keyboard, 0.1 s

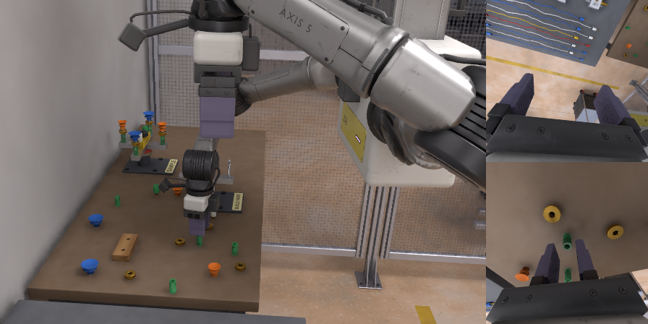R -87 689 1157, 0 100 0, 23 0 97, 28. L -25 205 618, 0 100 0, -4 0 100, 94. Base. Camera 1592, 1 40 92, 100 -4 0

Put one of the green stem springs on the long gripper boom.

R> f7
